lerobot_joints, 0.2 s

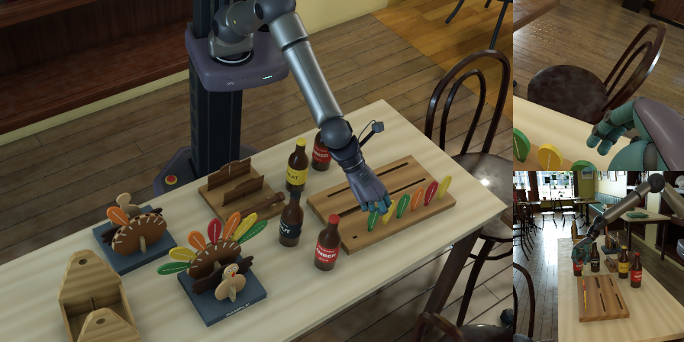R joints -4 50 8 73 32 23 -23, 712 193 143, -6 33 -94, 98 19 0, 20, tips 15 29 124, 24 64 125, 6 64 125, -10 40 66, -22 40 59. Torso joints 622. Base. Camera 1608 -523 1401, -63 26 -73, 33 94 5
{"j1.pos": -4.4, "j2.pos": 49.8, "j3.pos": 7.7, "j4.pos": 73.3, "j5.pos": 32.4, "j6.pos": 22.8, "j7.pos": -22.9, "grip.pos": 21, "thumb_x.pos": 15.2, "thumb_y.pos": 29.1, "thumb_z.pos": 124.1, "index_x.pos": 23.8, "index_y.pos": 64.4, "index_z.pos": 125.3, "middle_x.pos": 6.3, "middle_y.pos": 64.5, "middle_z.pos": 125.1, "ring_x.pos": -10.0, "ring_y.pos": 40.1, "ring_z.pos": 65.9, "little_x.pos": -21.7, "little_y.pos": 39.5, "little_z.pos": 59.2, "t1.pos": 621.9, "forward.pos": 0.0, "left.pos": 0.0, "turn_left.pos": 0.0}

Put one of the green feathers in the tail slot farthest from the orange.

{"j1.pos": -3.4, "j2.pos": 52.0, "j3.pos": 9.3, "j4.pos": 73.4, "j5.pos": 32.8, "j6.pos": 20.6, "j7.pos": -24.7, "grip.pos": 16, "thumb_x.pos": 15.2, "thumb_y.pos": 33.1, "thumb_z.pos": 124.1, "index_x.pos": 23.8, "index_y.pos": 60.4, "index_z.pos": 125.3, "middle_x.pos": 6.3, "middle_y.pos": 60.5, "middle_z.pos": 125.1, "ring_x.pos": -10.0, "ring_y.pos": 40.1, "ring_z.pos": 65.9, "little_x.pos": -21.8, "little_y.pos": 39.7, "little_z.pos": 58.6, "t1.pos": 621.9, "forward.pos": 0.0, "left.pos": 0.0, "turn_left.pos": 0.0}
